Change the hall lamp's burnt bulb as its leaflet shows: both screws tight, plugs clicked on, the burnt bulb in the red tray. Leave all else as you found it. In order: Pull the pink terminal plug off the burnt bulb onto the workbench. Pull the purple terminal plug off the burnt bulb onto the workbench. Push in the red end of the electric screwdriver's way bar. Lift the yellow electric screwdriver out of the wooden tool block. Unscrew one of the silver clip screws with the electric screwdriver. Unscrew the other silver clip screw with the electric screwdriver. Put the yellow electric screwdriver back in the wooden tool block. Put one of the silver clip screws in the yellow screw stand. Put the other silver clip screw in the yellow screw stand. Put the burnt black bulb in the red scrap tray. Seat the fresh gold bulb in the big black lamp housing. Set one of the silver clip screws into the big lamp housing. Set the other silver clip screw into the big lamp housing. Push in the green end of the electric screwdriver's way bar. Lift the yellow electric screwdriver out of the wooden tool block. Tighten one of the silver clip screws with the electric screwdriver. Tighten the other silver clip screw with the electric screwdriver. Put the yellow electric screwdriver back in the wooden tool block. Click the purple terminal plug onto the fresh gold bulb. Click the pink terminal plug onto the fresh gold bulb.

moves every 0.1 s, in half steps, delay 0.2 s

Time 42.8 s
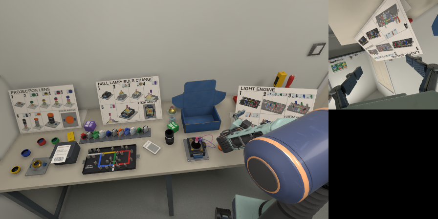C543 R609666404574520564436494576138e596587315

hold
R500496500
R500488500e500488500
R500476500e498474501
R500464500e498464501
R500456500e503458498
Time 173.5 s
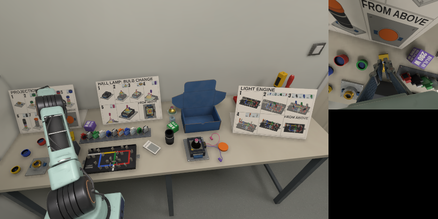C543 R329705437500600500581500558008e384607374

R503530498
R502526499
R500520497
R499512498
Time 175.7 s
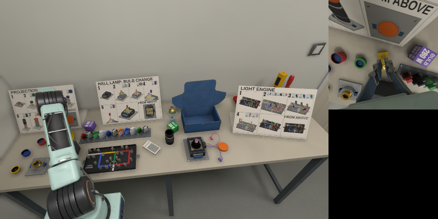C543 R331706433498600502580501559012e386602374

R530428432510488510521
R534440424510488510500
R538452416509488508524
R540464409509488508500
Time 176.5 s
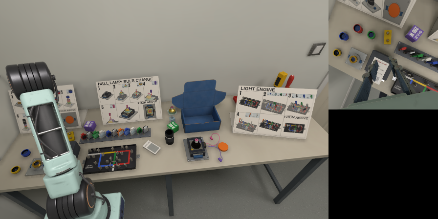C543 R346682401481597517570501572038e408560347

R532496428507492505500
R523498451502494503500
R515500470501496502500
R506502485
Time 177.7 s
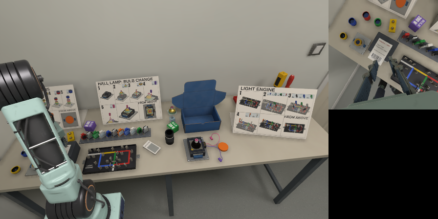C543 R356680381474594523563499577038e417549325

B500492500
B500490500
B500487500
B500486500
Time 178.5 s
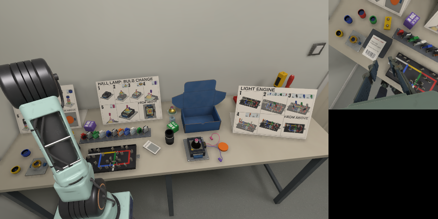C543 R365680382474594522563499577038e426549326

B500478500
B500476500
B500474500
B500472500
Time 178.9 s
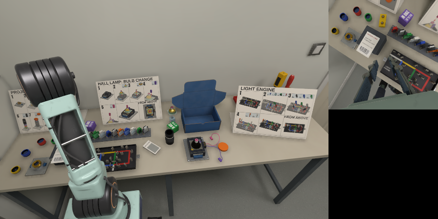C543 R375680382474594522563499577038e435549327

B500471500
B500470500
B500469500
B500468500
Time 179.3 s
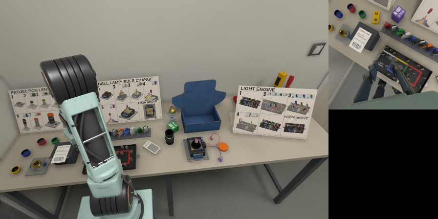C543 R387680384474594522563499577038e447549328

B500466500
B500466500
B499464500
B499463500
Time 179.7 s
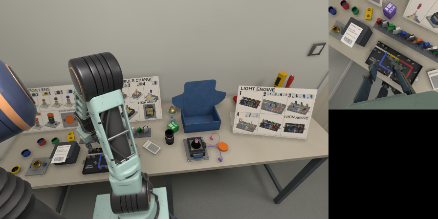C543 R401680385474594522563499577038e461549330

B500462500
B500463500
B500461500
B500461500
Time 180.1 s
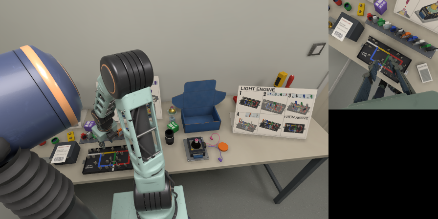C543 R417680386474594523563499577038e477549331

B500460500
B500461500
B500460500
B500459500
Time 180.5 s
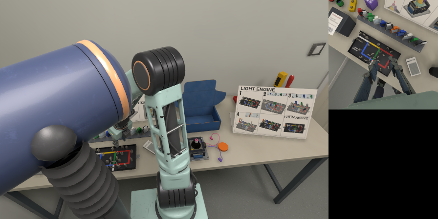C543 R435680388474594522563499577038e494549333

B500459500
B500460500
B500460500
B500459500
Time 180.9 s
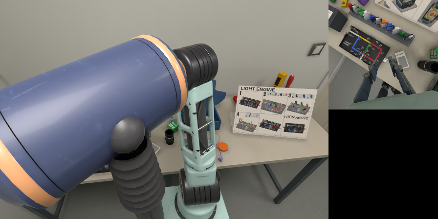C543 R453680390474594522563499577038e512549334

B500461500
B500461500
B500461500
B500461500
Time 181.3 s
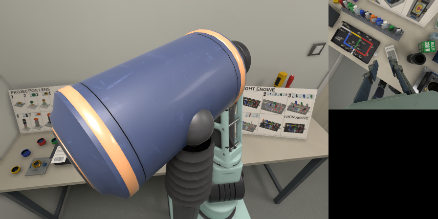C543 R470680391474594522563499577038e529549336

B500462500
B500463501
B500464501
B500465500
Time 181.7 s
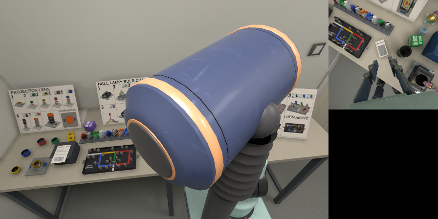C543 R487680393474594522563499577038e546549338

B500466499
B500467500
B499468500
B499469500
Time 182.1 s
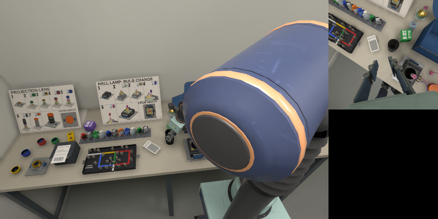C543 R502680395474594522563499577038e562549339

B500471500
B500473500
B500474500
B500474500
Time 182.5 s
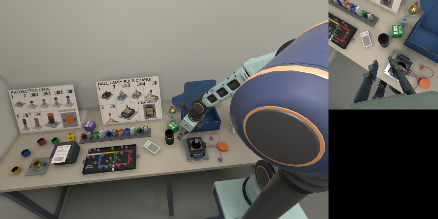C543 R515680396474594522563499577038e575549340

B500476500
B500478500
B500480500
B500481500
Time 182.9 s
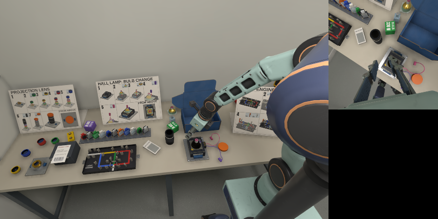C543 R526680397474594522563499577038e587549341

B500483500
B500485500
B500486500
B500488500
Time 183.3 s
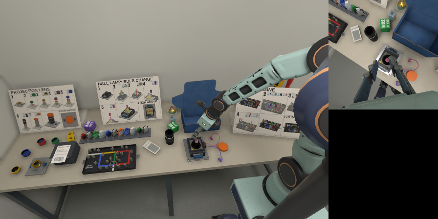C543 R534680397474594522563499577038e595549342

B500490500
B500493500
B500494500
B500496500
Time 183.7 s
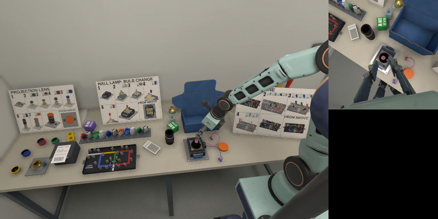C543 R539680398474594522563499577038e600549343

hold
hold
hold
R497502500
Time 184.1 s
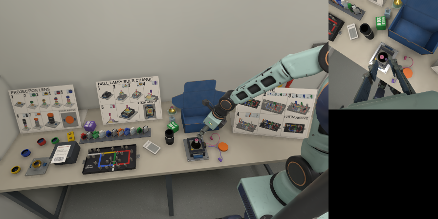C543 R540680398474594522563499577038e602549343

R496504501
R490510503
R488518504
R488526504
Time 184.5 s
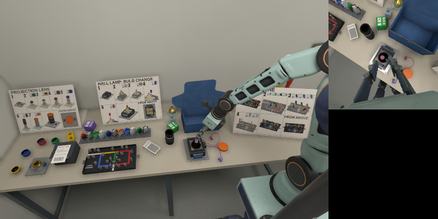C543 R540681398474594522563499578038e601549343

R490526503
R494520502
R497514502
R498508501
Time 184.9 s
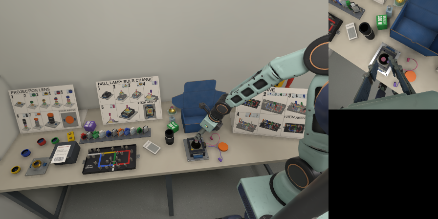C543 R537686399474594522563499578038e598551348

hold
hold
hold
hold
R498508501501502502494
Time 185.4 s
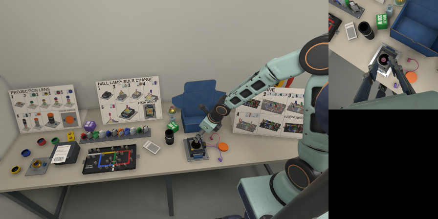C543 R537688399474594522563499578038e596552349

R498516501501502502493
R497528502501502502500
R495534504504502502500
R495532504
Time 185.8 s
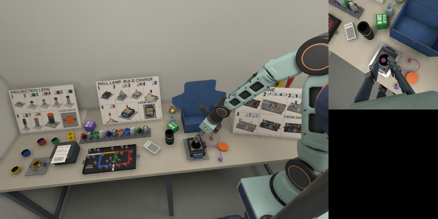C543 R536690399473594523564499577031e595553350

R496526501
R497518502
R498512501
hold
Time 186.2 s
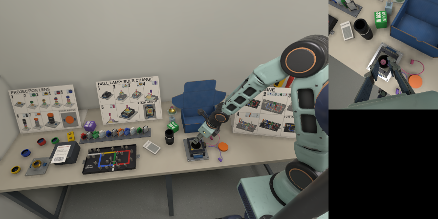C543 R535697400473593525564498576031e588555353

hold
R500500500500500500469
hold
hold
hold
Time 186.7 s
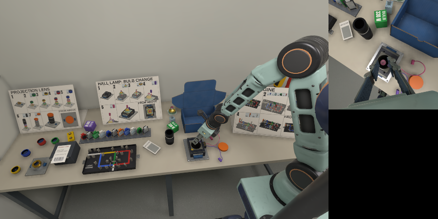C543 R535698400473593525564498576031e586556354

hold
hold
hold
hold
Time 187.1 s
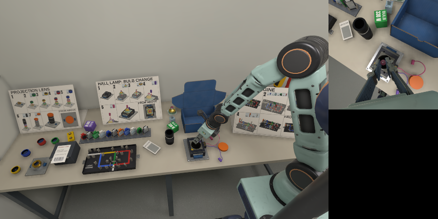C543 R535698400473593525564498576017e586556354

R500496500
R501490502
R502476506
R504460512
R513444526
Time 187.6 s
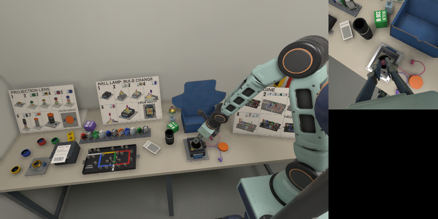C543 R535697400473593525564498576017e587556353

R522436541
R533438558
R542442569500500503500
R550444573
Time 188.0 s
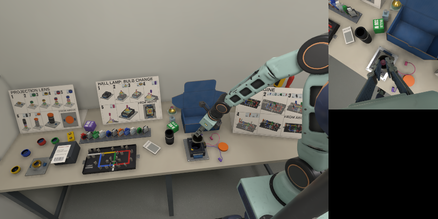C543 R538686406473593525565498576017e598552351

R556444573
R556444570500502500500
R558444566
R562442565
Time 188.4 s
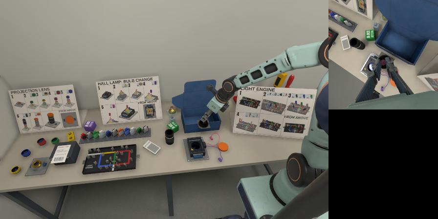C543 R549673421473593524565499576017e611552352

R563440563
R562438558
R563438557
R566438555500502500500
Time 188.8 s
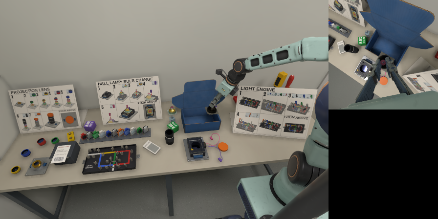C543 R562660436473593524565499576017e618552351

R567436552
R565436550e527508509
R568438550503502500500e528512513
R571444554
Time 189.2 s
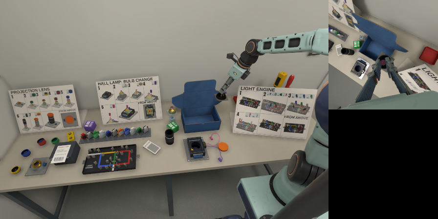C543 R576646448473593524566500575017e623553352

R569456555
R573472562500502500500
R577484564
R581496566
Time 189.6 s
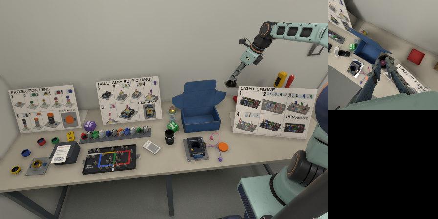C543 R591634459473593525566499575017e629557357

R581506563
R579520560
R576536554
R567554546503502500500
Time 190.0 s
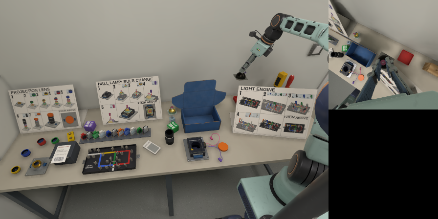C543 R608633473473593524567500575017e635567369

R561568538
R553580534500502500500
R547586534500502500500
R540590537
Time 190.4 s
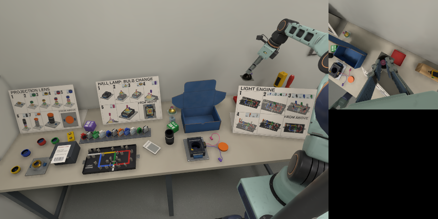C543 R623644484473593524567500574017e641579379

R533588538502502499500
R524592540
R522596541500502500500
R517596538500502500500
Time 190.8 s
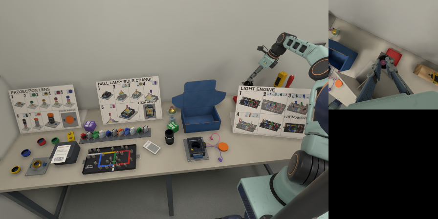C543 R632664492473593524567500574017e644592388

R513594533
R509578524502502499500
R507566515
R505542509
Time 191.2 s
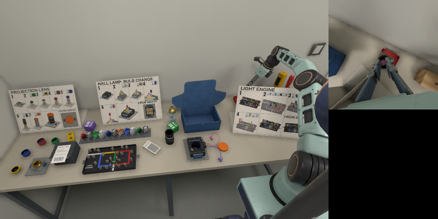C543 R636685500474593524568500573017e642611397

R502524503
hold
R500500500
hold
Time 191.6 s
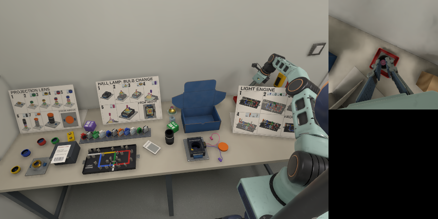C543 R637695503474593524568500573017e641620399

R500500500
hold
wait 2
R500508497
R499518496
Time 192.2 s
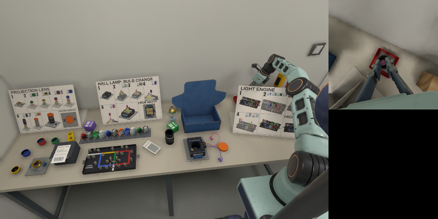C543 R637696503474594524568500573017e641620399

R501532494
R499540493
R499542493
R499532496502502499500
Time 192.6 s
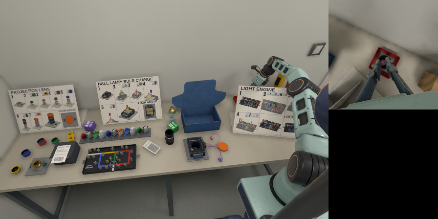C543 R637700502474593524568500573017e642620399

R500520497
R500508500
hold
R499502498
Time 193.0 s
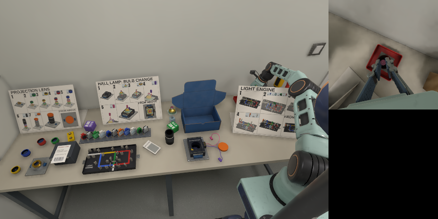C543 R637707501475593525569499572017e644621398

R499502498
hold
R499502498498500501516
hold
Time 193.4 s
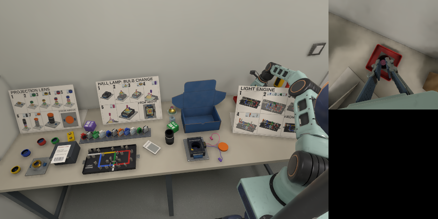C543 R637707501475593526569498573017e644621398

hold
hold
hold
hold
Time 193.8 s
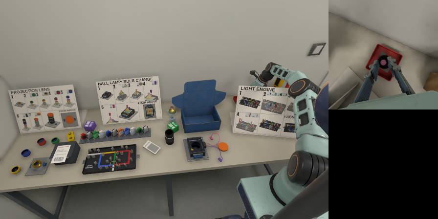C543 R637708501475593525569499573033e644621398

R502492499
R503482498
R505462496500498500500e509482493
R505444493500498497500
R505424493502496496500
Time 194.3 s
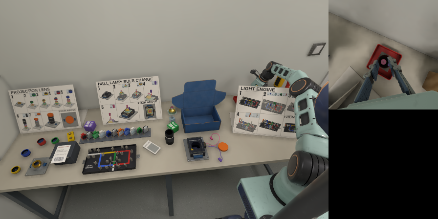C543 R637705500475594525569499573033e644620398

R498410491502492493500
R485404491504490492500
R470404491504488489500
R452416487504484486500
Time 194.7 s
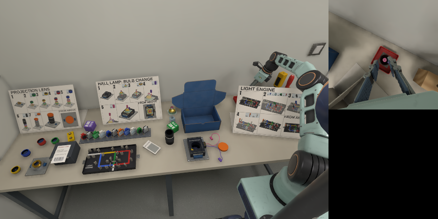C543 R637687499477594526565495575033e645609395

R433428487504484486500
R418438484504484486500
R411446481504484486500
R406454478504482486500
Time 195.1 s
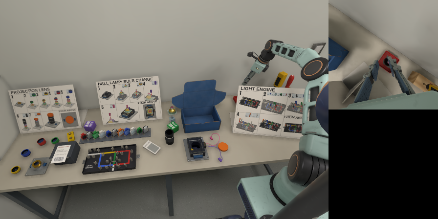C543 R625669496484595527556486582033e640593390

R405462474504482486500
R412472463504484486500
R419476452504484486493e465450466
R434484433502484486500
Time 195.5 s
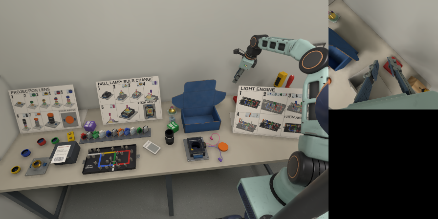C543 R605660490490595530543477587033e629580385

R445492418502484486490
R455502411503484485500
R458516406500482484500
R463534415500482484500
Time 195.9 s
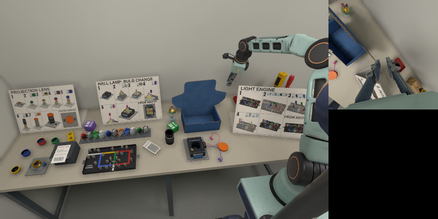C543 R591657475497595532529470591023e622568375

R461552429500484484500
R455566446499484486500
R447576463499484486500
R442586475498484484500
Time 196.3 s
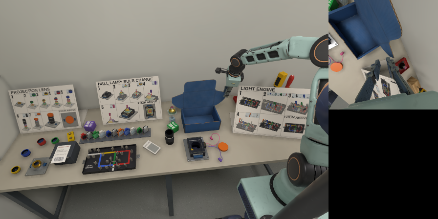C543 R583665457504594534514466593023e616559364

R441582483500486484500
R447576488500486487500e452536543
R457566491498488488500e461534538
R473548496499492493500e471526528
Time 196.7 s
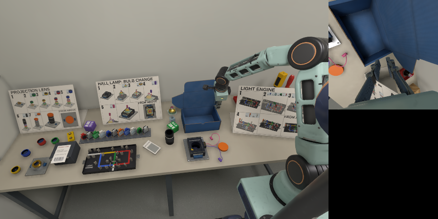C543 R570683452511593535499465594023e605563370

R483530498502494496500e481516515
R493512498e492508506
R499502498500500500500e498502501
hold
